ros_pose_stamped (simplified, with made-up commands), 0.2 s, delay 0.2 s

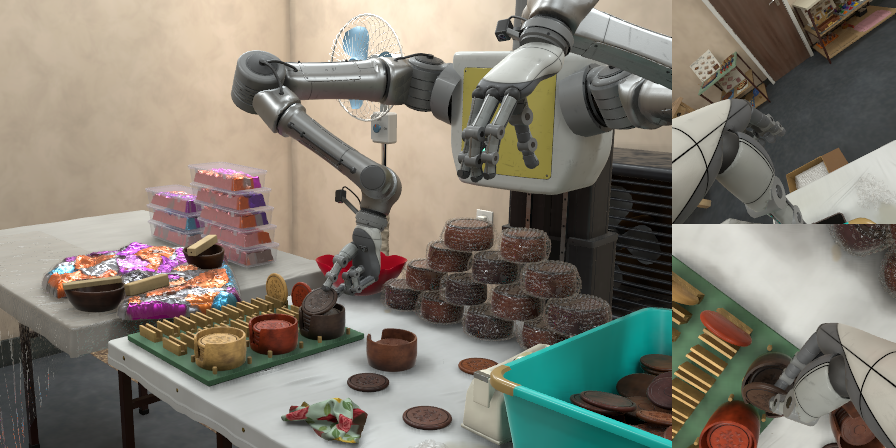R 448 -178 94, 86 -7 -51, -51 4 -86, 0, tips 16 38 135, 19 60 136, 7 48 68, -11 47 60. L 698 364 425, 0 0 -100, -100 0 0, 104, tips 9 10 133, 25 -112 135, 6 -113 135, -11 -113 131. Base. Camera 1540 912 560, -70 -69 -21, -70 71 0
right_pose: {position: {x: 0.4482, y: -0.1779, z: 0.0939}, orientation: {x: -0.591, y: 0.636, z: -0.365, w: 0.336}}
right_gripper: {position: 0.0000}
right_thumb: {thumb_x: 0.0165, thumb_y: 0.0382, thumb_z: 0.1346}
right_index: {index_x: 0.0185, index_y: 0.0602, index_z: 0.1360}
right_middle: {middle_x: 0.0069, middle_y: 0.0485, middle_z: 0.0675}
right_ring: {ring_x: -0.0106, ring_y: 0.0470, ring_z: 0.0601}
left_pose: {position: {x: 0.6979, y: 0.3640, z: 0.4248}, orientation: {x: 0.707, y: -0.707, z: -0.001, w: 0.001}}
left_gripper: {position: 0.1037}
left_thumb: {thumb_x: 0.0088, thumb_y: 0.0100, thumb_z: 0.1331}
left_index: {index_x: 0.0249, index_y: -0.1124, index_z: 0.1349}
left_middle: {middle_x: 0.0065, middle_y: -0.1126, middle_z: 0.1353}
left_ring: {ring_x: -0.0113, ring_y: -0.1132, ring_z: 0.1313}
base: {forward: 0.0000, left: 0.0000, turn_left: 0.000}

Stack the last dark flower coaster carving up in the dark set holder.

right_pose: {position: {x: 0.4483, y: -0.1782, z: 0.0940}, orientation: {x: -0.591, y: 0.637, z: -0.364, w: 0.336}}
right_gripper: {position: 0.0081}
right_thumb: {thumb_x: 0.0154, thumb_y: 0.0337, thumb_z: 0.1336}
right_index: {index_x: 0.0175, index_y: 0.0674, index_z: 0.1350}
right_middle: {middle_x: 0.0069, middle_y: 0.0474, middle_z: 0.0725}
right_ring: {ring_x: -0.0106, ring_y: 0.0440, ring_z: 0.0662}
left_pose: {position: {x: 0.6980, y: 0.3637, z: 0.4250}, orientation: {x: 0.707, y: -0.707, z: -0.001, w: 0.001}}
base: {forward: 0.0001, left: 0.0000, turn_left: 0.000}
